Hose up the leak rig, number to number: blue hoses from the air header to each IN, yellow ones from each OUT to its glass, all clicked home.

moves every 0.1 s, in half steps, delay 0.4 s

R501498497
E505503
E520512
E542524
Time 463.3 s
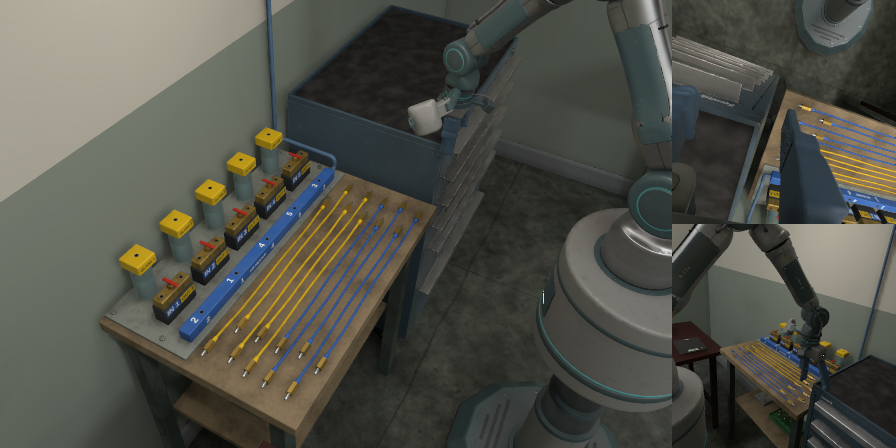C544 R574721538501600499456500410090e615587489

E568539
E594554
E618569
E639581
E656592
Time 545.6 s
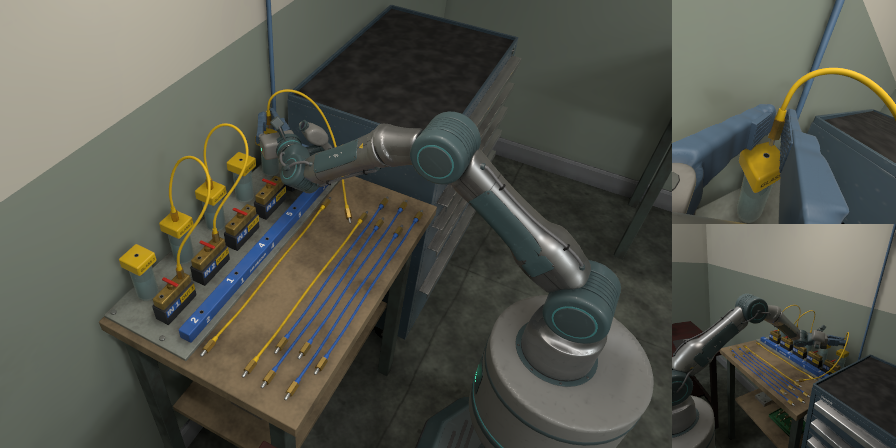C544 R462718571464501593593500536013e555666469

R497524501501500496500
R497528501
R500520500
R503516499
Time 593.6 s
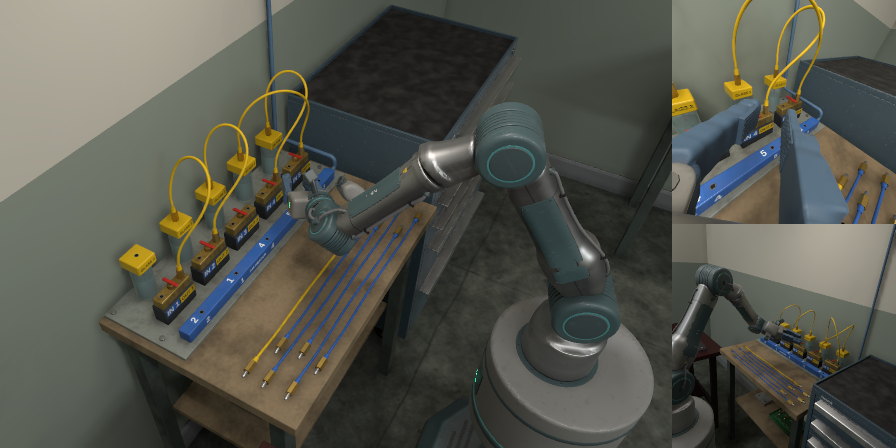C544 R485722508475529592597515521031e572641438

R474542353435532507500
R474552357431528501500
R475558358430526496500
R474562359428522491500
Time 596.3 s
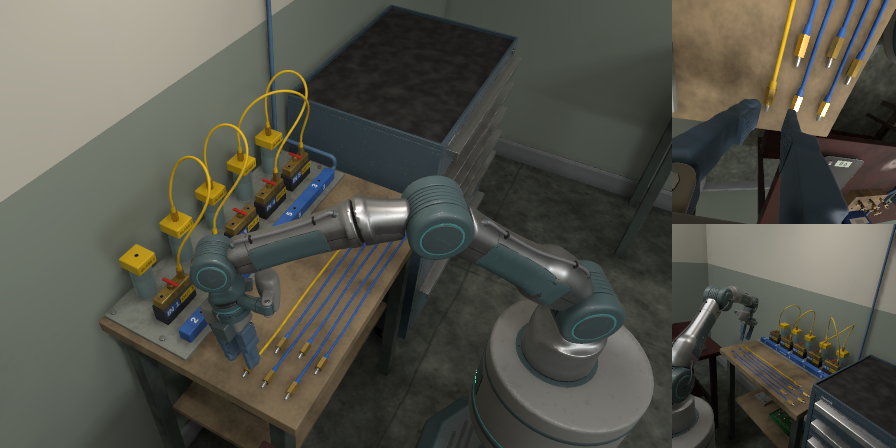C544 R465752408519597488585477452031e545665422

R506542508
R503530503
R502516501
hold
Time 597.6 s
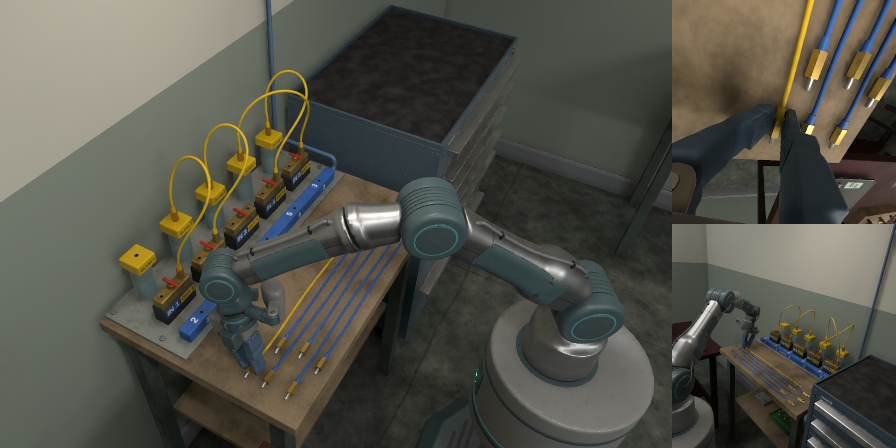C544 R467765412519597489585477452013e543668424

R504496499
R504484499
R506466502
R506450506
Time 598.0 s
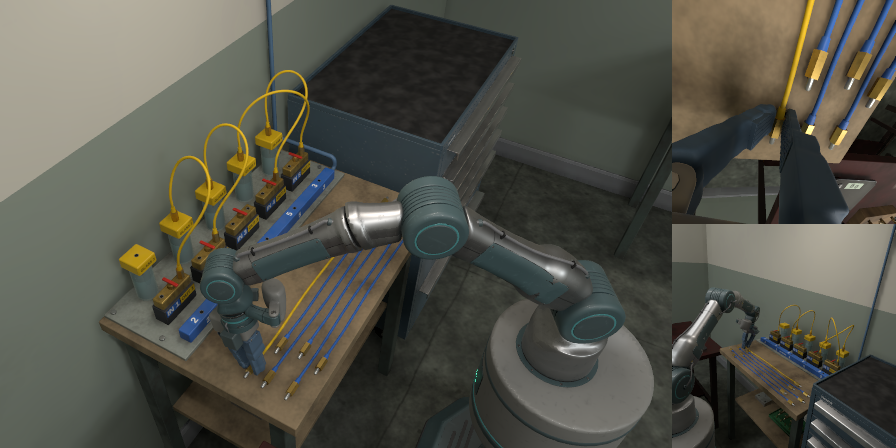C544 R467765412519598489585478452012e543667424

R506456508
hold
R502494501
hold
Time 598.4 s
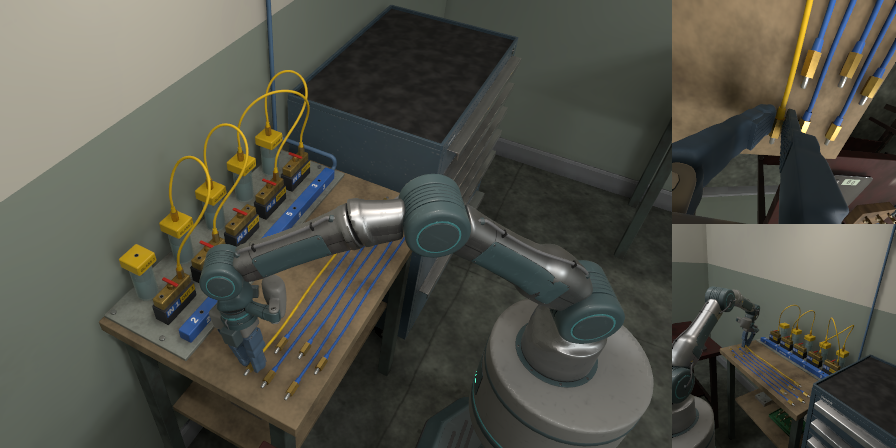C544 R467761413519598489585478452012e544666424

hold
hold
R509512492
R513528486
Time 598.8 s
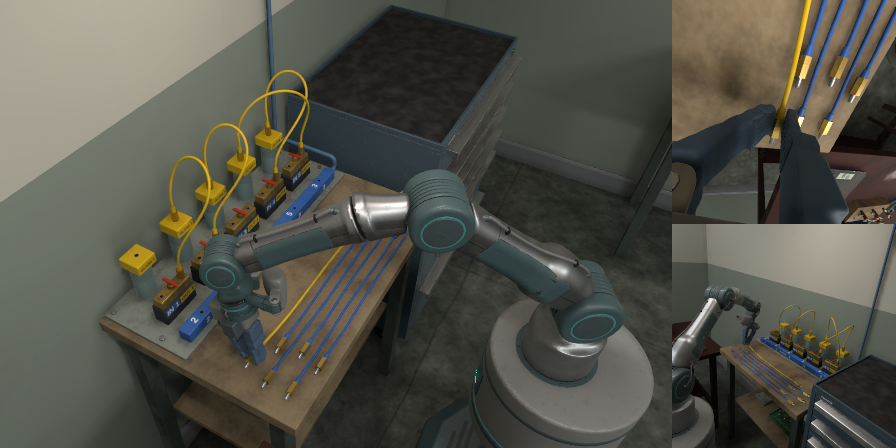C544 R467758413519598489585478452012e545664425

R513534487
R508530496
R504516501
R501504503
hold
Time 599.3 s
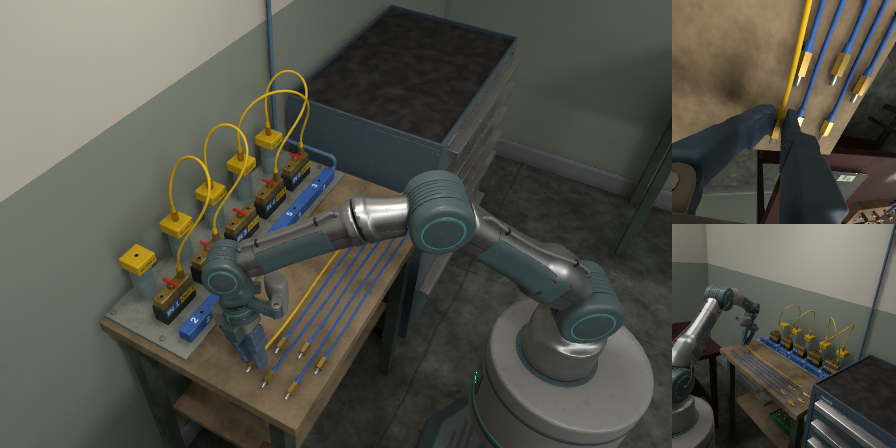C544 R468761412519598489585478452012e545664424

hold
R502498501500500500510
R502498501500500500505
hold
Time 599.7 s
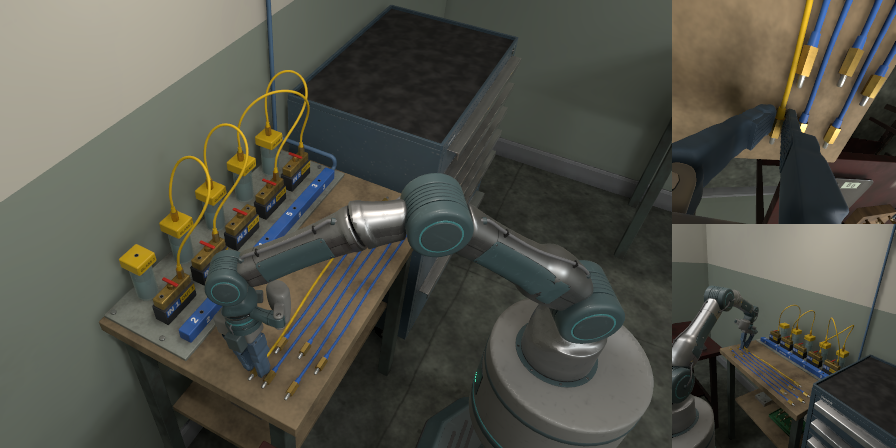C544 R469765411519598489585478452012e545665423

hold
hold
hold
R502494501499500497500
R497480497492500487500
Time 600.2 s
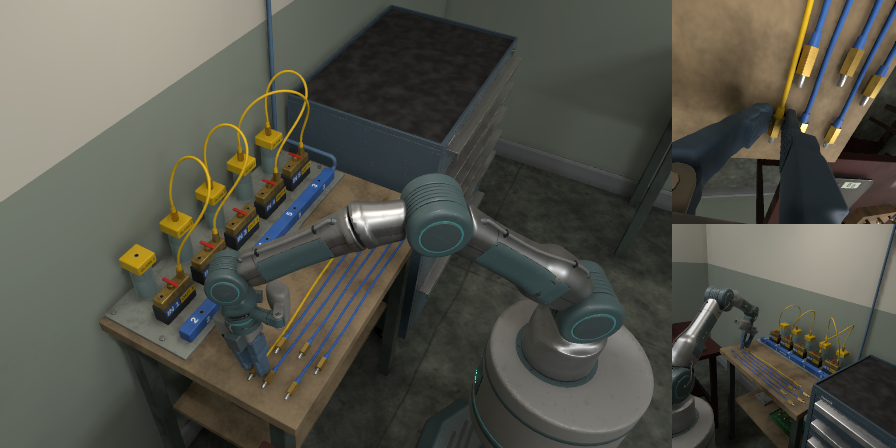C544 R469765411519598489585478452019e545665423

R489466494487500476500
R485474500489498480500
R486490504
R494504506498500499500
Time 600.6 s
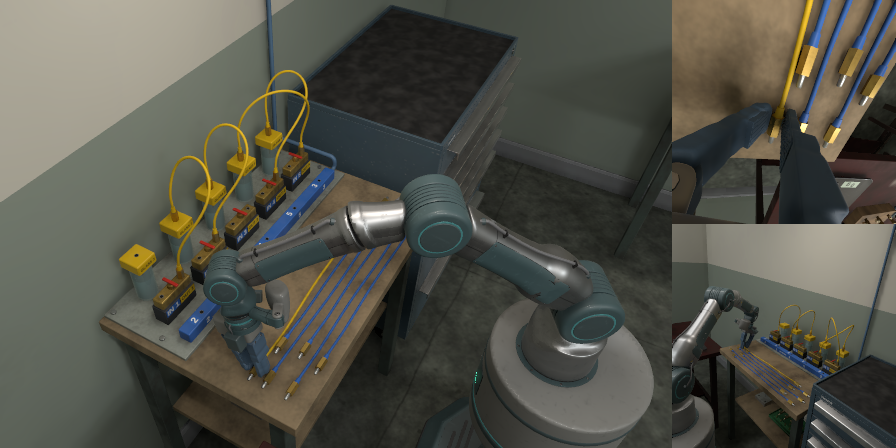C544 R469765411521597488585476453018e544666423

R501508503
R502508501
hold
R496504502
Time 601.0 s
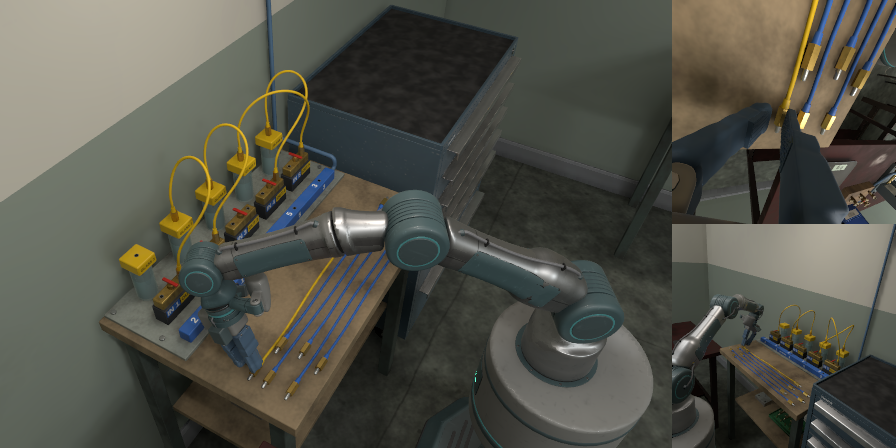C544 R465761411531593482582464455018e538676425

R491504506
R487504509
R487504509
hold
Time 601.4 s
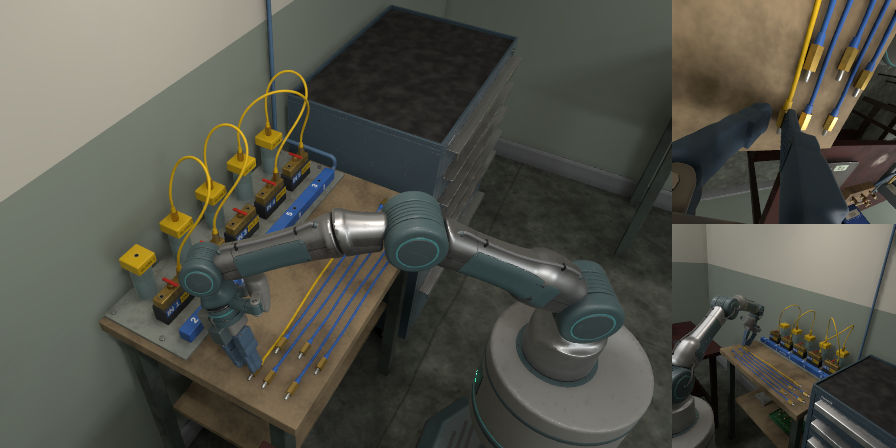C544 R465762411531593482582464455018e537677425

R501496503
R508474498
R513452494501500503500
R508448488507500514500
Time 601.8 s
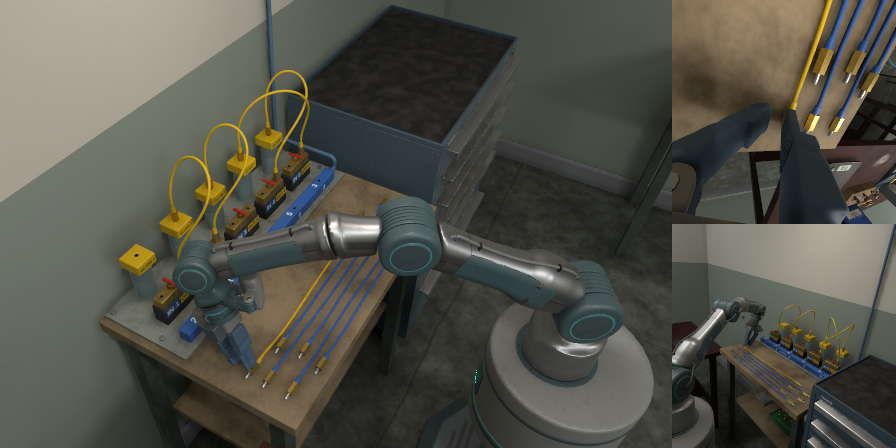C544 R462763413531593482581464455018e535681426

R497462486513500525500
R496478491510500519500
R499490497505500509500
hold
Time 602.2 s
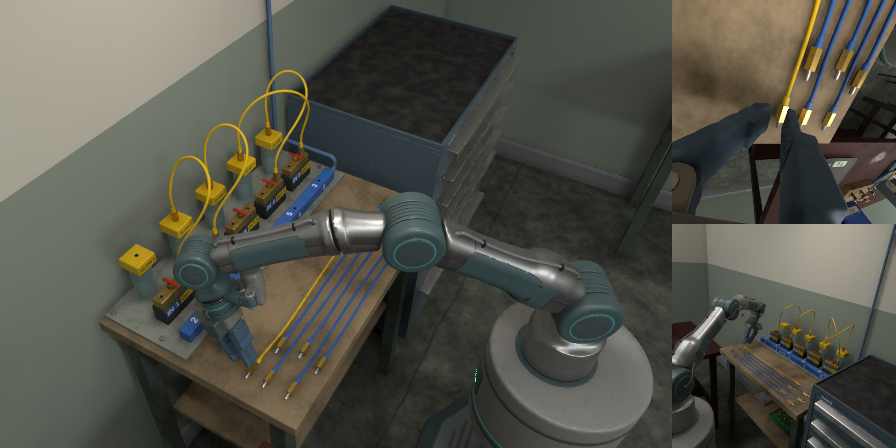C544 R463757412530594483582466454018e537678426

hold
hold
R518514504500500500503
R529532508
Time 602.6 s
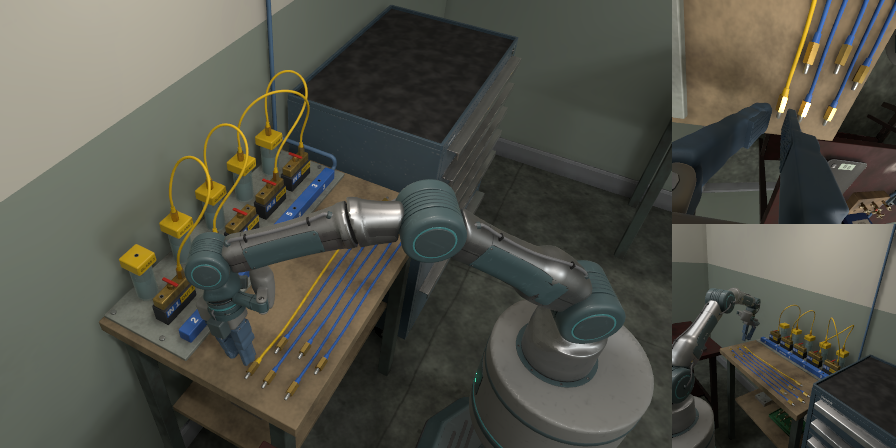C544 R462753410519597489585478453018e542668423

R529544508
R519542505
R512538502
R506528502
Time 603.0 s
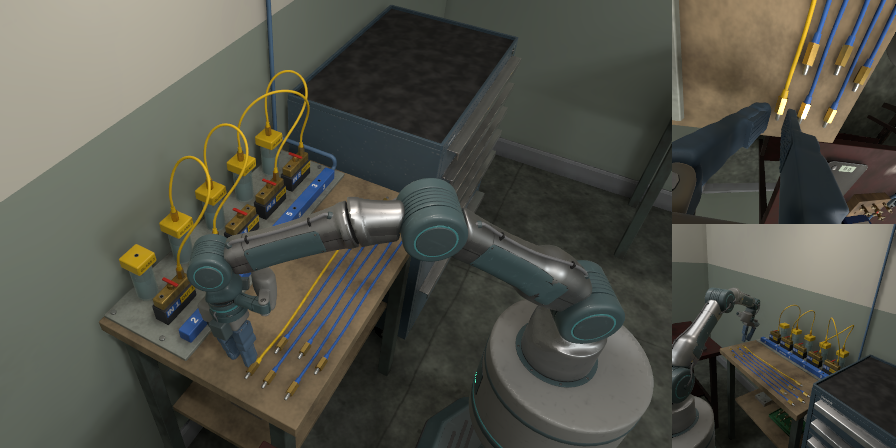C544 R464756411520597489585478453021e543668423

R502514501
hold
hold
R504502501500500500490
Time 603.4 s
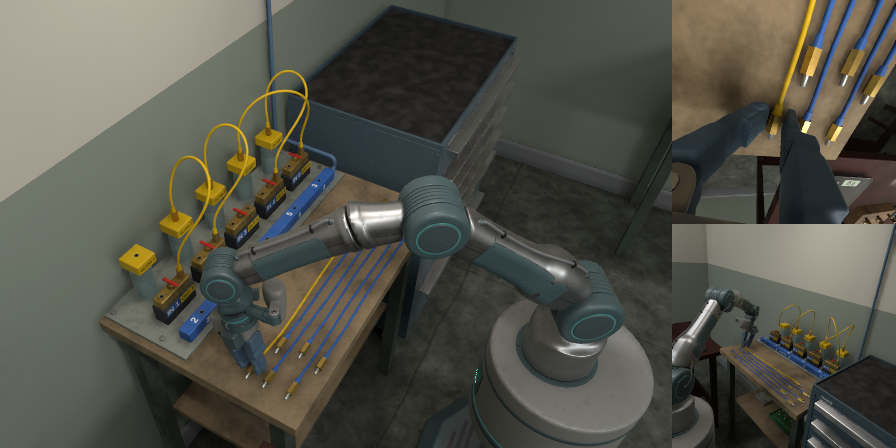C544 R467765412520597489585477453021e544667424

R504502501500500500490
R504502501500500500490
hold
R504502501497500501493
R504502501497500501493
R504504501500500500493
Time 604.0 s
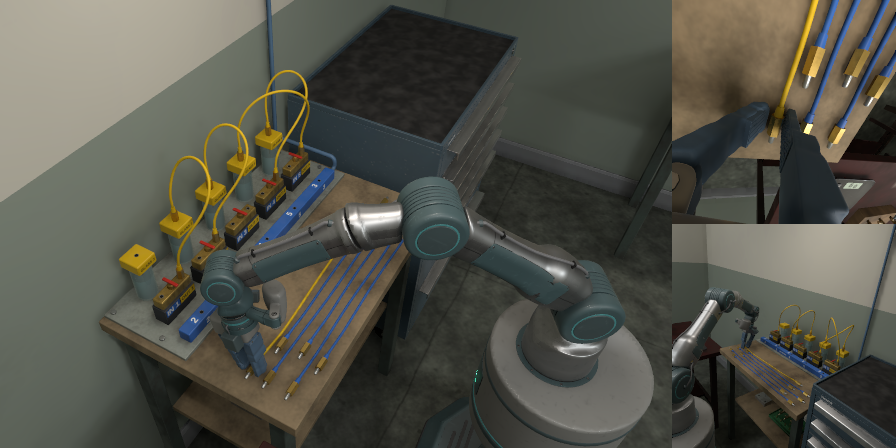C544 R467765412519597489585478453020e543667423

hold
hold
hold
hold
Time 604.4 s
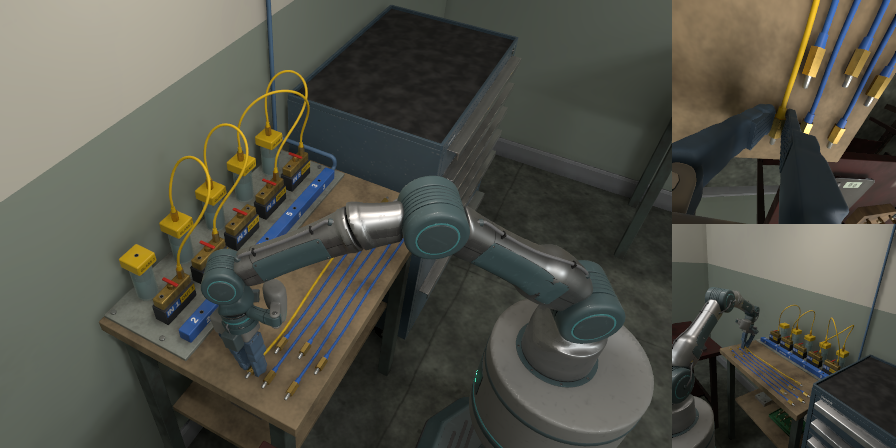C544 R467765412519597488585478453013e543667424

hold
R504496501
R504482501
R503466503
R506452506
R506458506
hold
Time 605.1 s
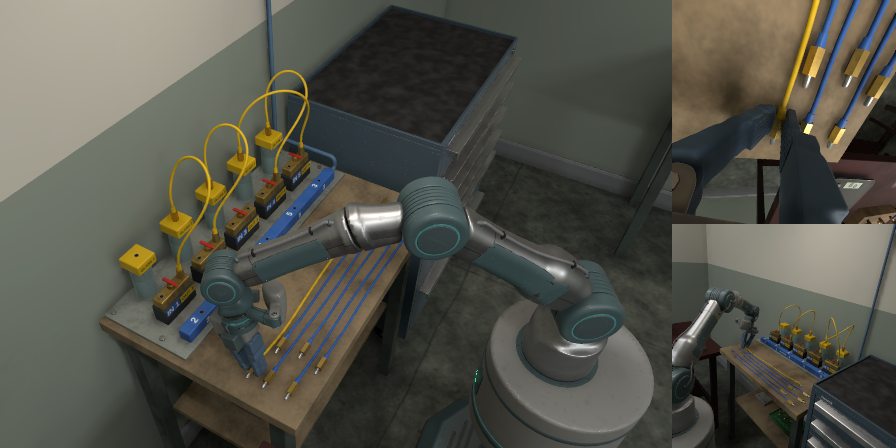C544 R467765412519597489585478453013e543667424

R502492501
hold
hold
R518460492505494504500
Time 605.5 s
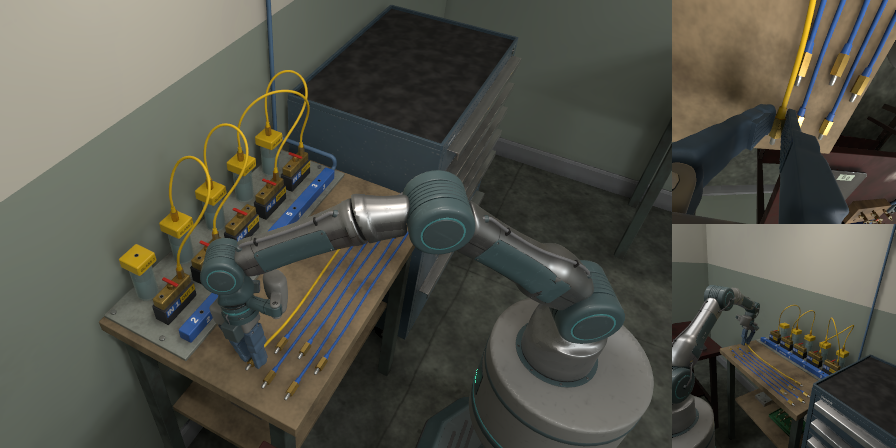C544 R468758413519597489585478453013e546664424

R533420480512486509500
R542390473520476514500
R543388473526470517500
R542386474531466521500
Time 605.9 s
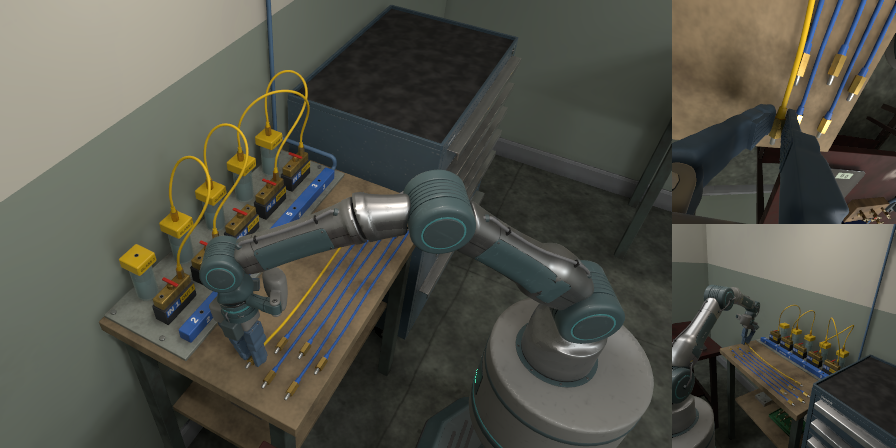C544 R468758413519597489585477453013e546664424

R542382474534464521500
R542382472536462522500
R540382473537460525500
R535380476537460528500
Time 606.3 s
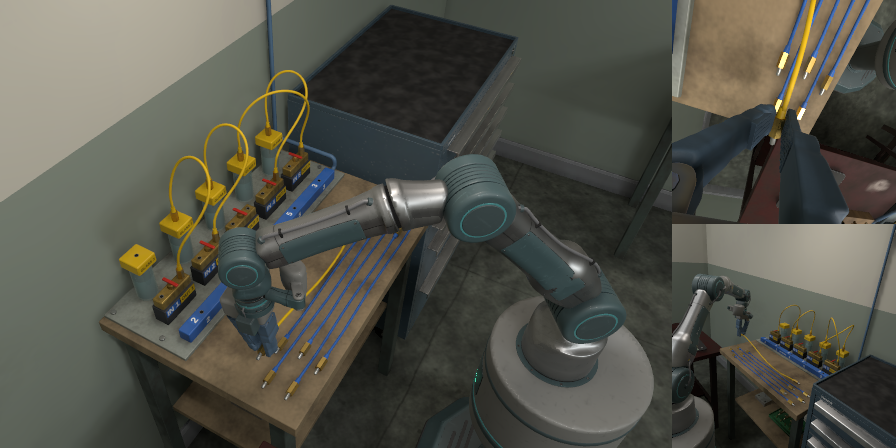C544 R475739408511599503593491464013e559650419

R520382483537462530500
R477406506540470527500
R432440530542478525500
R398484548548484518500
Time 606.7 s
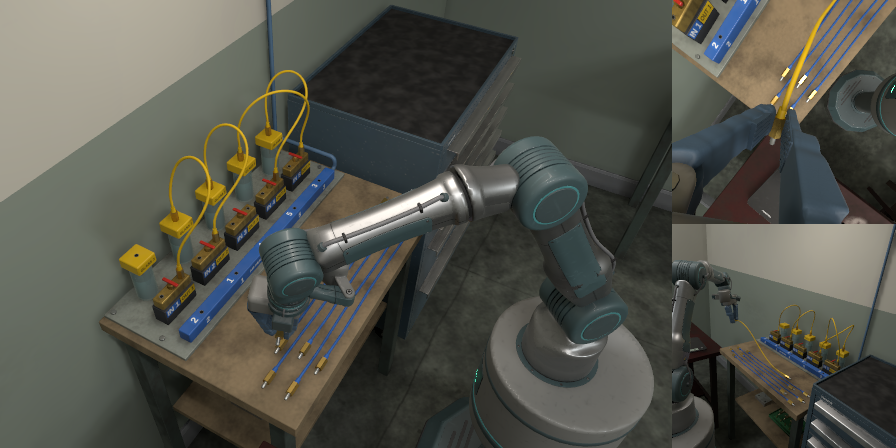C544 R483715402489595528599513491013e579637413

R389510558550486512500
R388524562551488510500
R390524561551488510500
R389526560549486508500
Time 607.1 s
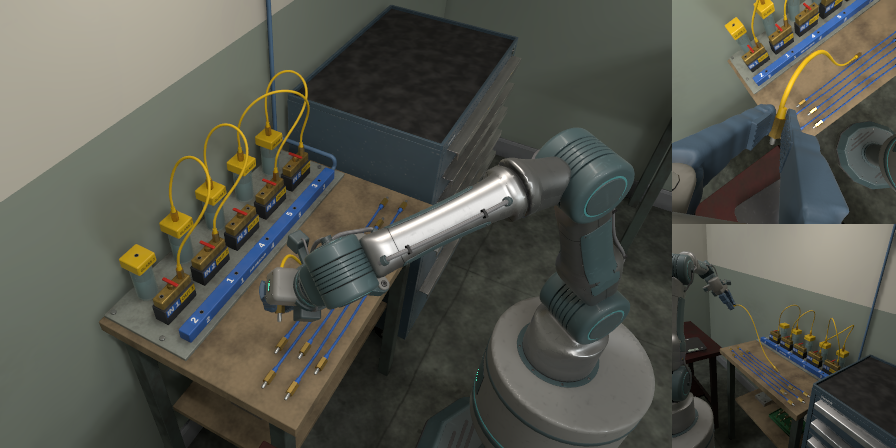C544 R479696402464580548593530520013e588634411

R389528562548486508500
R392528565545488508500
R394528567542488508500
R398530573541490506500
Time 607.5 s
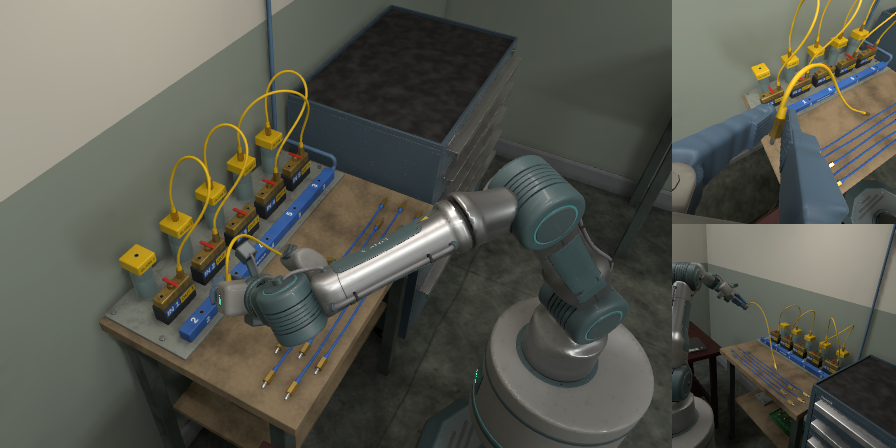C544 R456699414454557568588526539013e572643406

R405532581539492505500
R412534589536494505500
R419536594531496506500
R428538599525498506500
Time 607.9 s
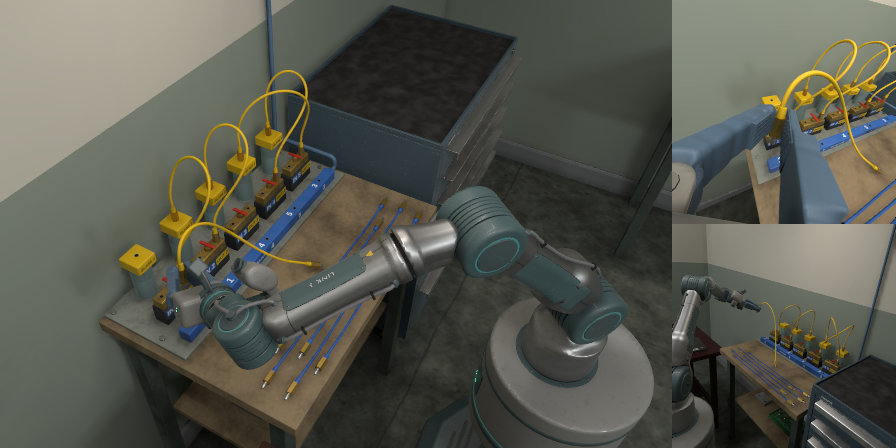C544 R433704426445531578583515553013e555657405

R434536598521500506500
R448532583
R464526563
R482514539
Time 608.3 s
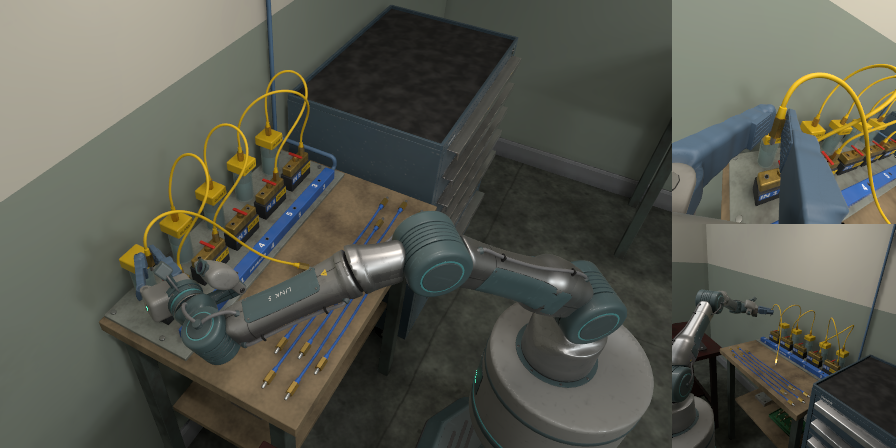C544 R414711443441510580581503559013e540674409

R493506522
hold
hold
hold
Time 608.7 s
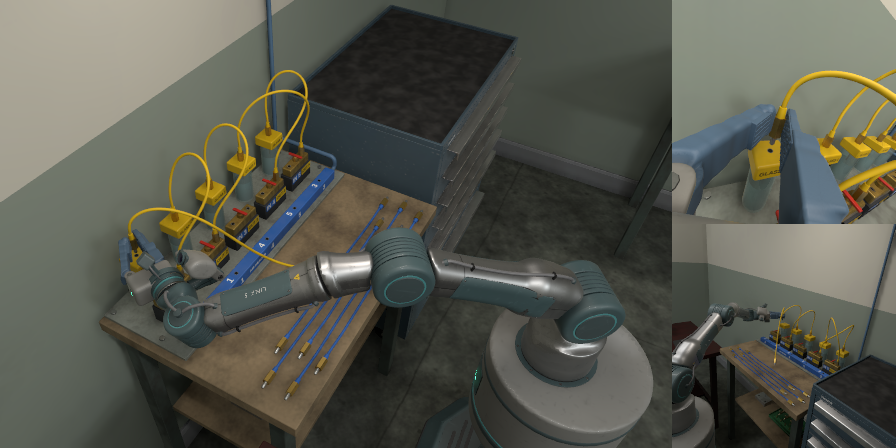C544 R402717459441501581581499559013e531690417

hold
hold
R503512502502502501500
R502524504
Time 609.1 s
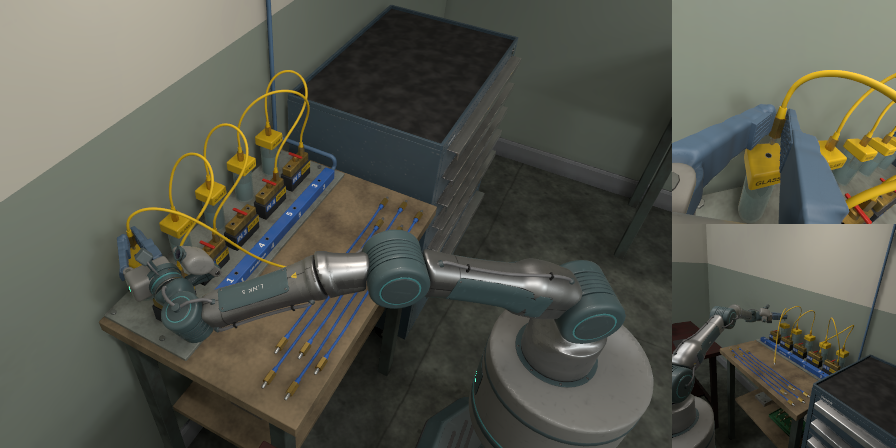C544 R400718461441501581581499559013e530693418

R500528503502500501500
R503518502502500501500
R506516502
R504516501
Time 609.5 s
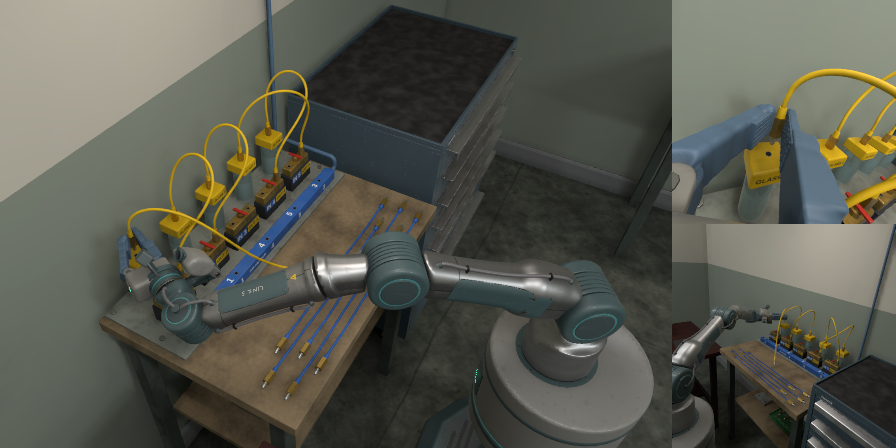C544 R400720461442501581581499558013e530694418

R504512501498500499500
R503508500
hold
hold
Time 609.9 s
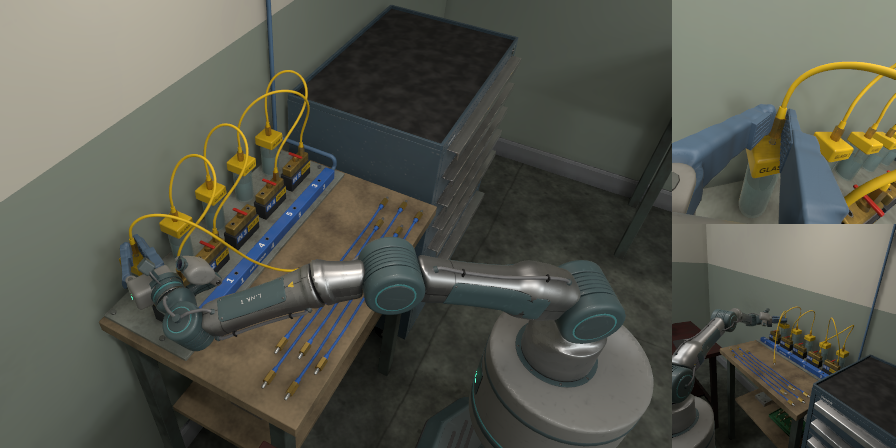C544 R400725462442499581581499558013e529697418

R503514500
R503524500495500496500
R503532500
R503534500495498494500
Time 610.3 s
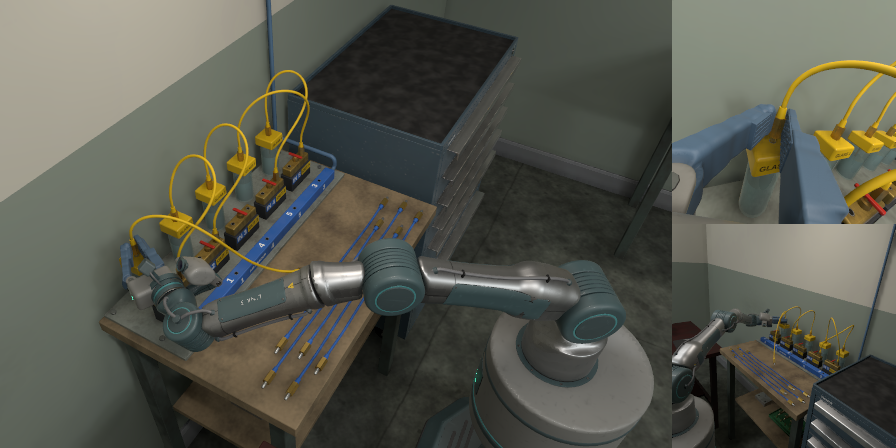C544 R400725462442499581581500558013e529698418

R501542498
R501548498
R501548498
hold
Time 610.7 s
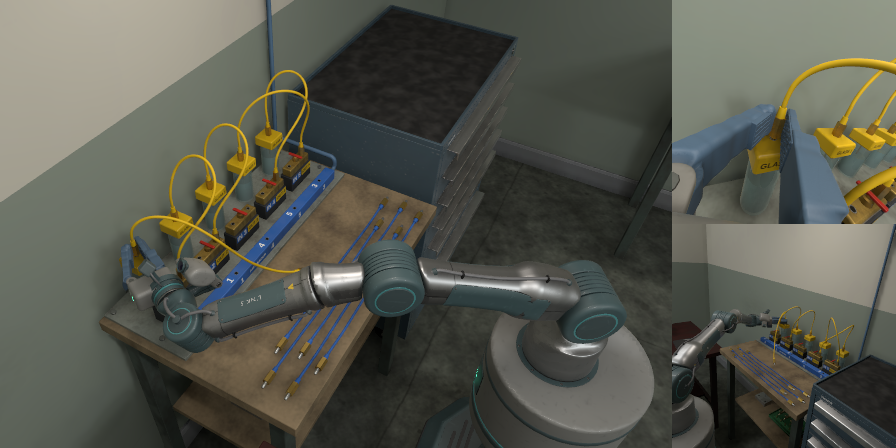C544 R400726462442500582582501558013e528699418

hold
R503538500
R503526500498500493500
R503512500501500496500
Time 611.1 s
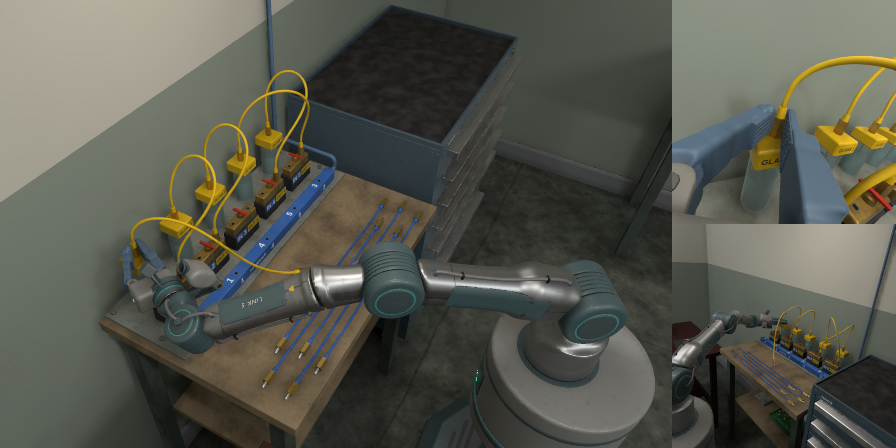C544 R400728462442500581581501558013e528700418

R504502498501500498500
R504492498
R504492498500500500500
hold
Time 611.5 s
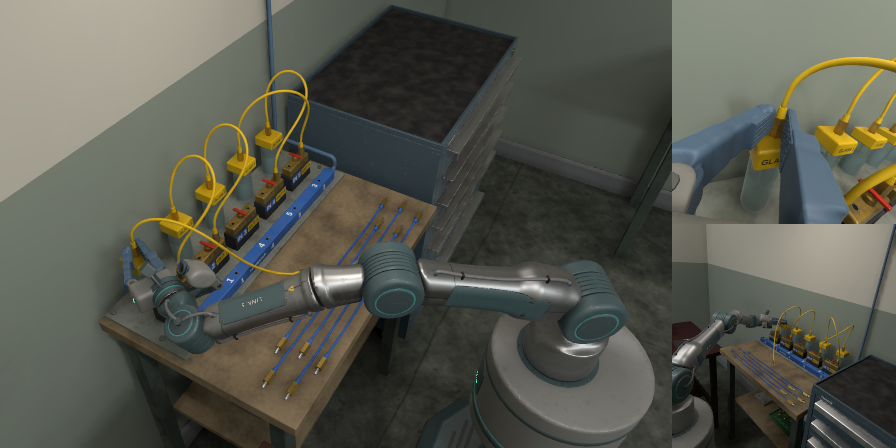C544 R400728462442500581581500558013e528700418

hold
R504490498502500501518
hold
hold
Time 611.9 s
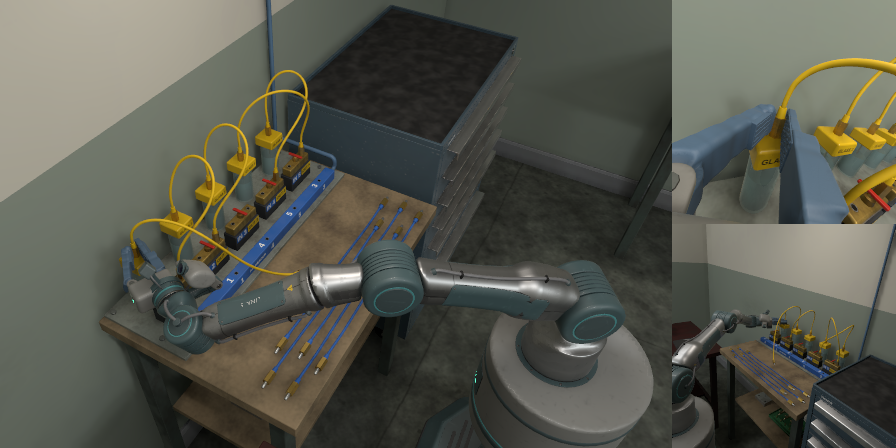C544 R400728462442499581581499558013e528699418

R503492500499498502500
hold
hold
R515496483
R536492454
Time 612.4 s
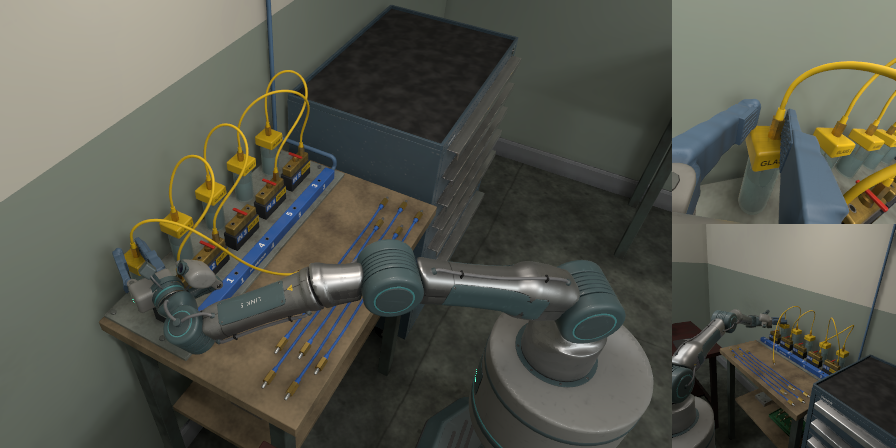C544 R400727462442499582582499558031e528699418

R559486422490500503500
R575480401473500513500
R580476402455502521500
R578480414437506530500
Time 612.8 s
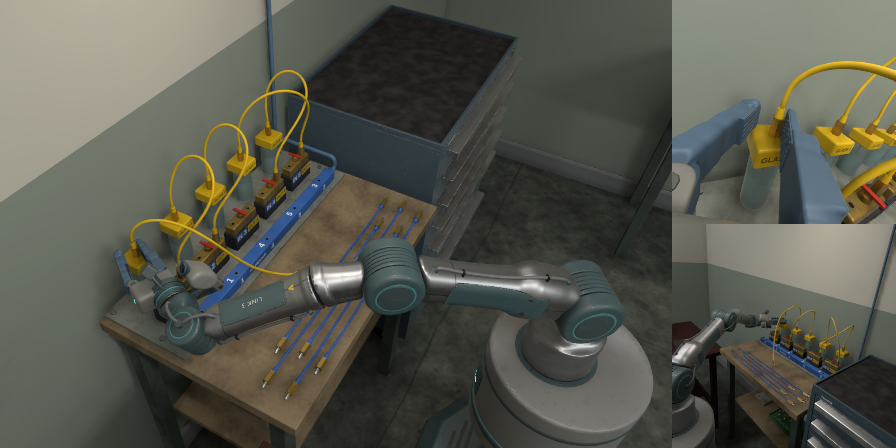C544 R402727460442499581581499558031e529697418

R581486437429514535500
R586492465427522535500
R588500497429530533500
R582506522431536532500
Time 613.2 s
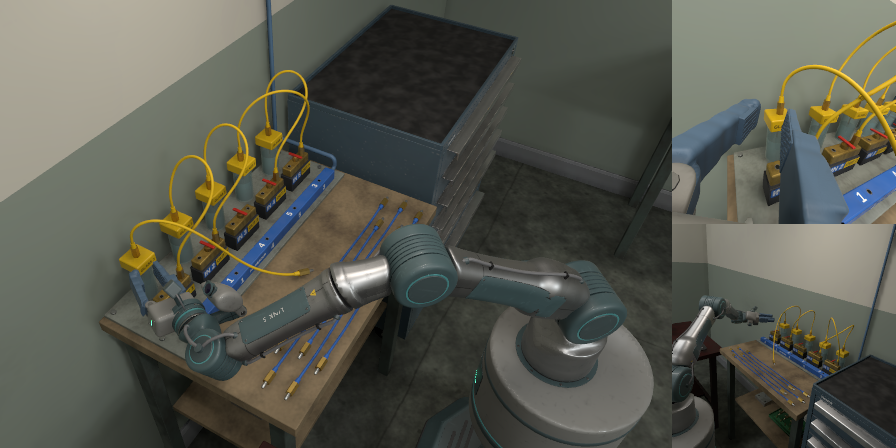C544 R416723440441510580580521556031e538680409

R571512537435542533500
R565512545438548536500
R558512546441550536500
R554512548444552533500
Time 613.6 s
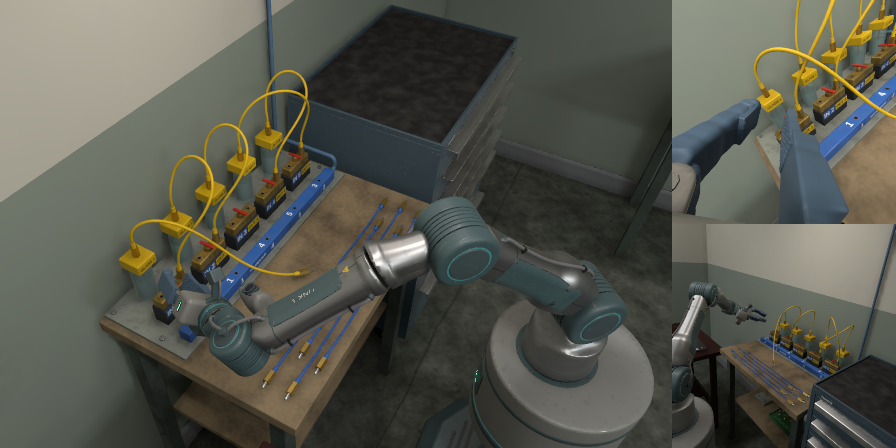C544 R433722435448535578575562523031e550663407

R550510546447554534500
R549512544449556533500
R548510542451556535500
R547508543452558534500
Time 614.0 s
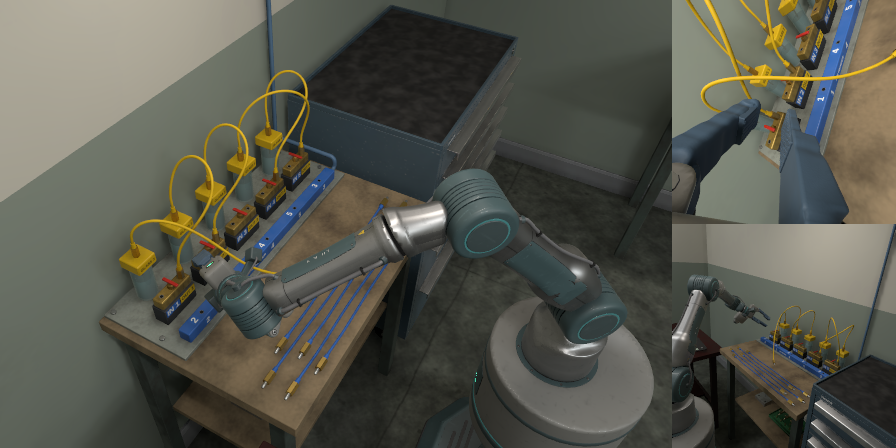C544 R445725443461556573554578470031e556654413

R546510542455560531500
R545510540455562528500
R546510539457564528500
R547506541460566528500
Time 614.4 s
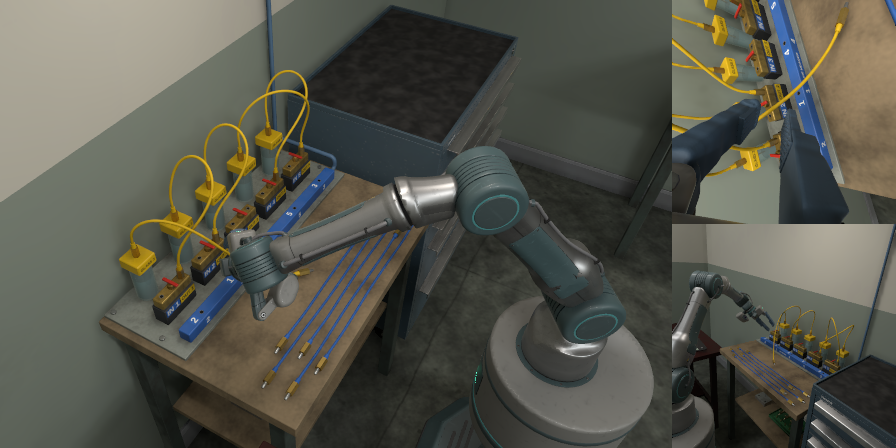C544 R455728452473572563514568428031e561649420

R545508541462568527500
R544508539462568525500
R543508540463568521500
R543506540464570520500
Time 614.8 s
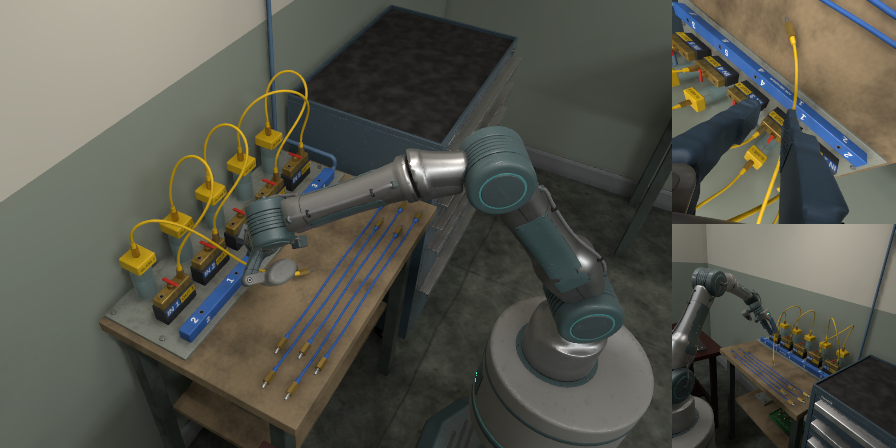C544 R464731461482585549465541416031e565645427

R546508541466570519500
R546508541467572518500
R546506542467572516500
R545508545468572515500
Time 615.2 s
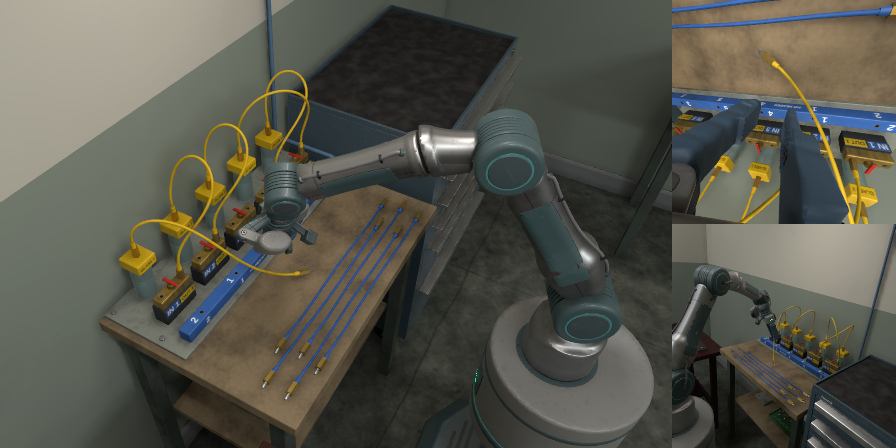C544 R473733469486594533422510438031e570641435

R547508545469572514500
R547508545470574512500
R548508547468574511500
R551508551469574509500
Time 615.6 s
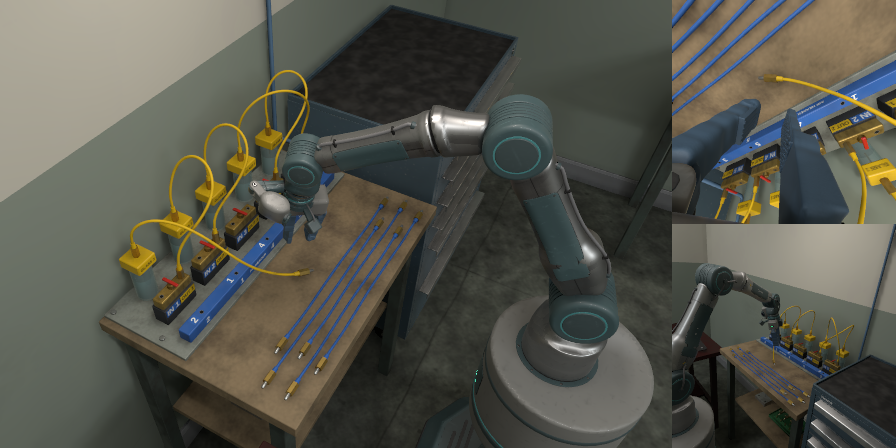C544 R482735477487598516402489486031e576639441

R550506551471570507500
R547506546475562506500
R536504535484546505500
R522502520491526503500
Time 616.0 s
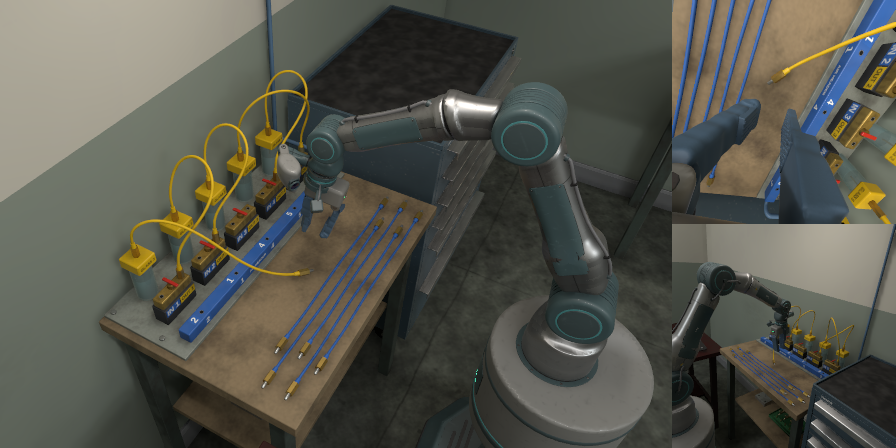C544 R491737487482598502411483541031e581637448

R510500508497510500500
hold
hold
hold
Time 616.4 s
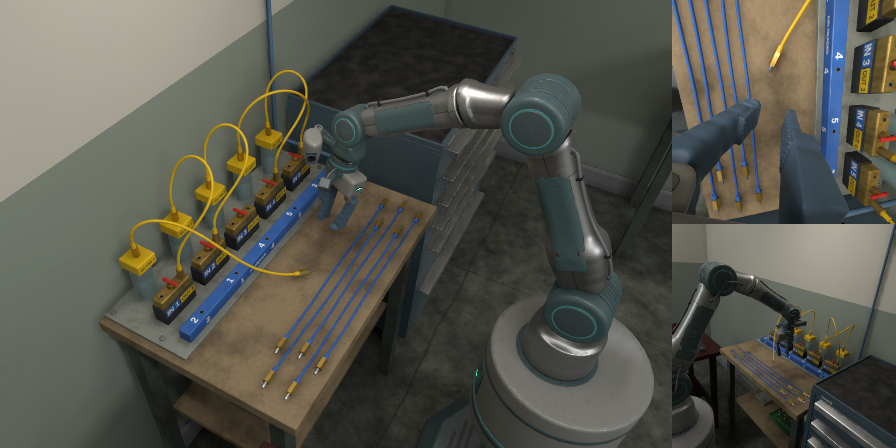C544 R500739496477597494435489575031e587636453

hold
hold
hold
hold
R501498497
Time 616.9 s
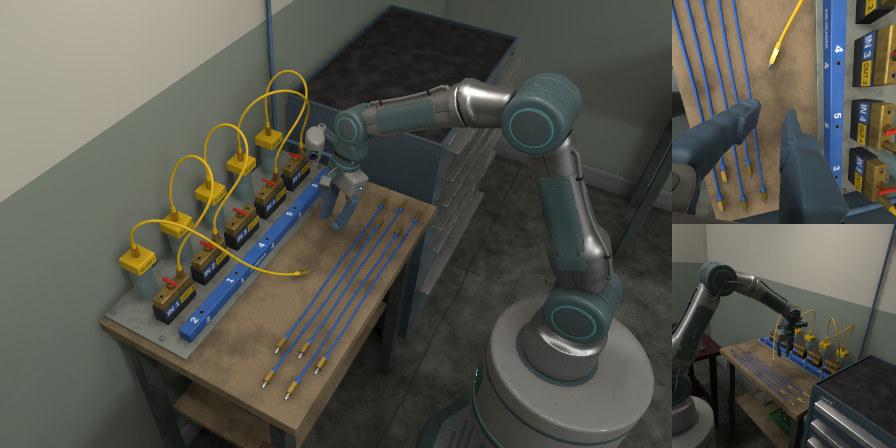C544 R500739496478597494437490577031e587636453

hold
R501498497
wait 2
R486516475500508500500
R473536451502516499500
R463552433502520496500
R462552433503522495500
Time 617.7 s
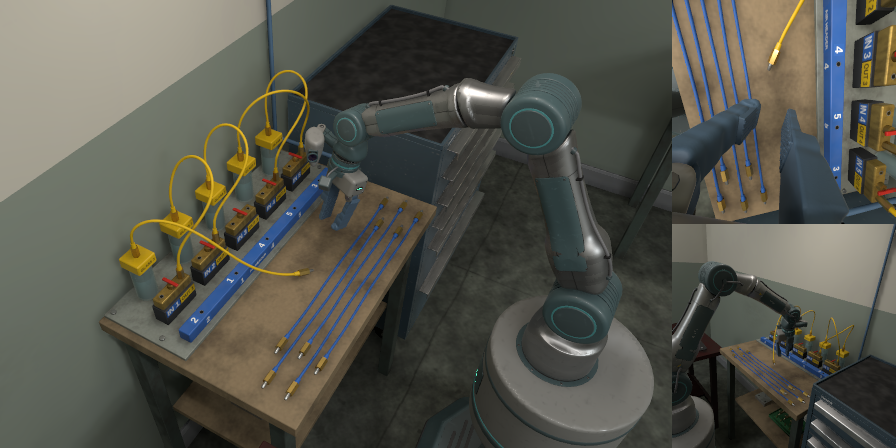C544 R500739496478597494436490577031e587636453

R468544444503518497500
R477530459503512499500
R489514477500508500500
R496506489
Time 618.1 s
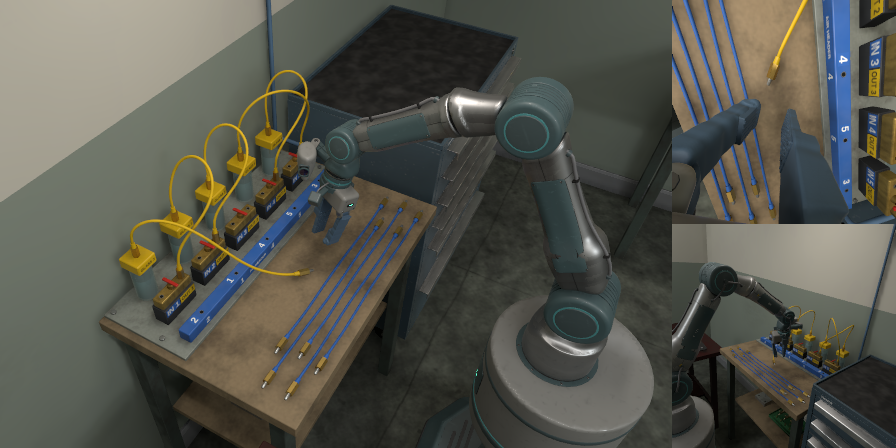C544 R495746488479598497444490582031e583637451

R499500497
hold
hold
hold
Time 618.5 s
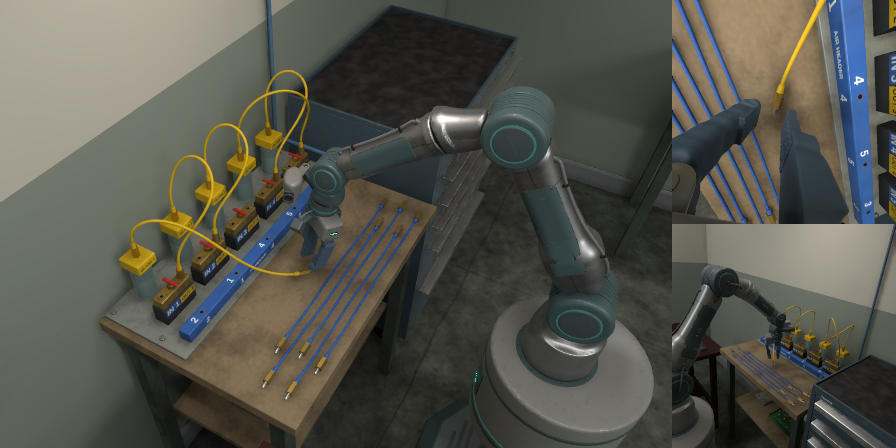C544 R490753479481598501452490587031e577639448

hold
R482508486500500500491
R462522472501500498500
R453536467501498498500
R459540474
